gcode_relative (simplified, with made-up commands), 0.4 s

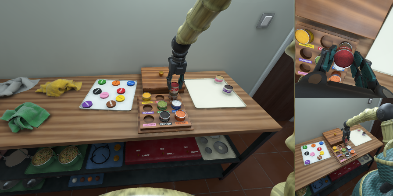R 750 -141 948, 0 -1 -100, 9 -100 1, 51. Base. Head 1 41. Camera 134 1 1382, 75 2 -66, 2 -100 0

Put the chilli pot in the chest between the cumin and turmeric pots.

G91 G1 X-2.9 Y70.1 Z-28.0 A0.0 B0.0 C0.0 S41.2
